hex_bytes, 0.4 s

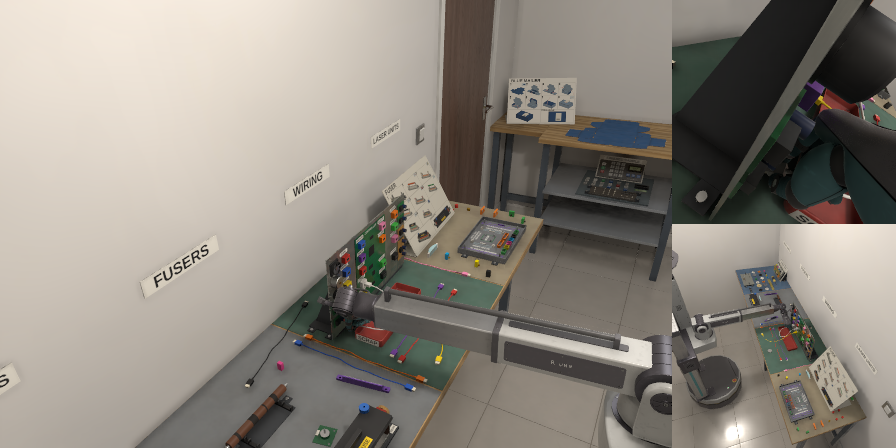R -16 1087 1313, -15 98 9, 48 -1 88, 0, tips 15 40 123, 15 71 123, 6 37 87, -9 32 78, -18 32 70. Base. Camera 1964, -3 47 88, 100 6 0

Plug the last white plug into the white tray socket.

7FD7FC800800800800FEF80F8837C380F7867EE8007F37D97FD7F17D780C7FE7E7800800800
